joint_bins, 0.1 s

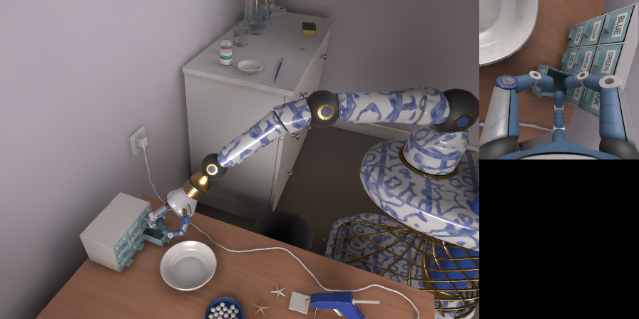R joints -18 86 23 43 9 13 6, 732 406 48, 47 52 -71, 87 -17 46, 20, tips 0 -18 133, 15 9 132, -16 9 133. Torso joints 358. Camera 315 898 838, 26 -72 -65, -93 -37 4

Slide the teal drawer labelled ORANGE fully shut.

128 128 128 128 128 128 128 38 128 128 128 128 128 128 128 128 128 128
